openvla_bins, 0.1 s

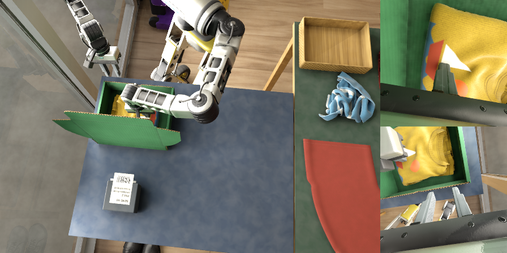R -309 -214 1181, 12 54 83, -98 -5 17, 35. L -180 -50 1251, 14 31 94, -98 -5 17, 0. Base. Camera 1220, 0 -29 -96

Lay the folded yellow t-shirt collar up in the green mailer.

128 128 128 128 128 128 80 128 129 130 128 128 128 0 128 128 128
